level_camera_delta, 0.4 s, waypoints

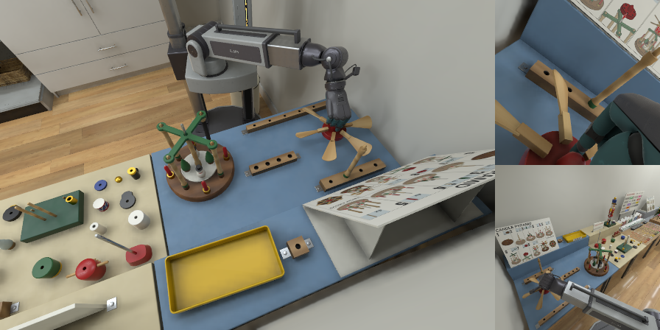R 292 661 573, -1 100 0, 22 0 -98, 4, tips 15 29 122, 16 63 122, 7 33 70, -8 29 64, -17 31 56. Base. Camera 1549, -4 85 53, 100 5 0

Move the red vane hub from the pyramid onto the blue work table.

R501541500500500500497t502514495i502487497m500500500r500500499l501500501 B500500500
